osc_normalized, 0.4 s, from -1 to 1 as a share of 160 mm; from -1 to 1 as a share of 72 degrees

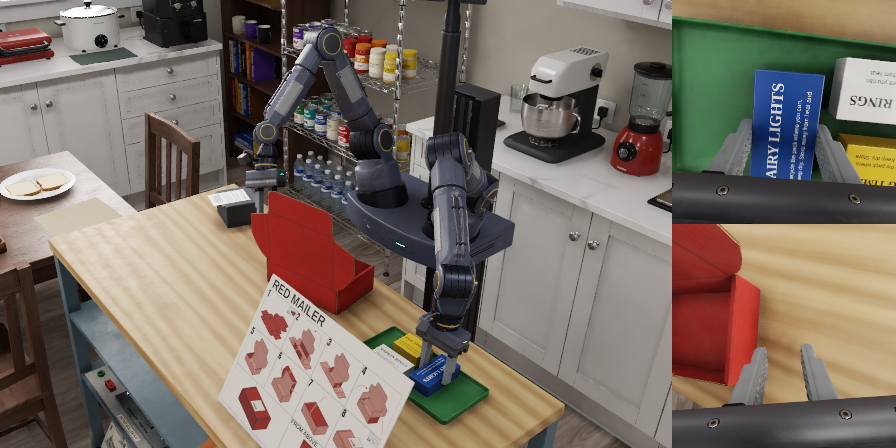R 486 -171 133, 33 41 -85, 32 -89 -31, 30. L 517 504 30, 14 1 -99, 3 -100 0, 55. Base. Camera 1497 1282 1075, -58 -66 -48, -76 65 2

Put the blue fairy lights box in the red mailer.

[-0.001, 0.002, 0.001, 0.000, 0.000, 0.000, 0.45, -0.035, -0.171, 0.405, -0.001, 0.002, 0.010, 0.19, 0.000, 0.000, 0.000]
